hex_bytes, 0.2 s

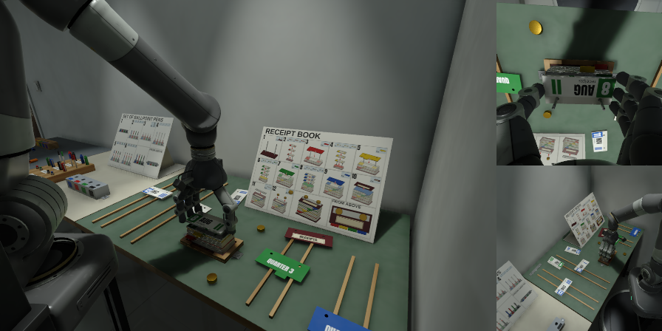R -118 362 574, -1 100 1, -84 -2 54, 121, tips 0 -73 176, 30 71 178, 0 71 178, -30 71 178. Base. Camera 449, -1 35 94, 100 3 0

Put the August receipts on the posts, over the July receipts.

7FD7FB8848008008004D9800800800800800800800800800800800800800800800
